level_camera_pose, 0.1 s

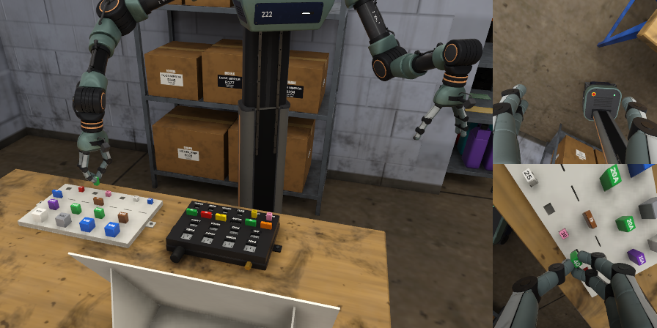R -447 616 1026, -8 99 -9, -65 -12 -75, 0, tips 0 -10 144, 12 11 147, -12 2 144. L 576 474 1058, 0 100 0, -97 0 -24, 126, tips 0 75 145, 12 -74 147, -12 -74 147. Base. Camera 678, 1 48 87, 100 -1 0
R388654506492599491435488425000t500500500i500500500m500500500 L644618515500600500403500476126t500500500i500500500m500500500 B500500500

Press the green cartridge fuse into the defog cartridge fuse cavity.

R400649503493599492434489425000t500509496i500488495m500497499
